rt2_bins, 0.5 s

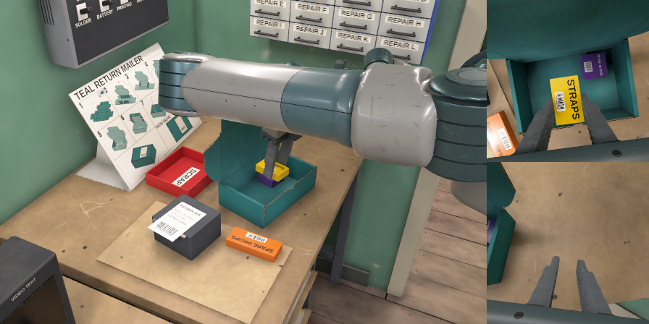R 625 -239 103, 42 7 -91, 16 -99 0, 30. L 583 27 108, 16 3 -99, 15 -99 0, 44. Base. Camera -111 738 794, 63 -54 -56, -65 -76 2

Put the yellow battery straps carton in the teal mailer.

0 128 128 128 128 128 128 196 129 126 76 128 128 128 189 128 128 128
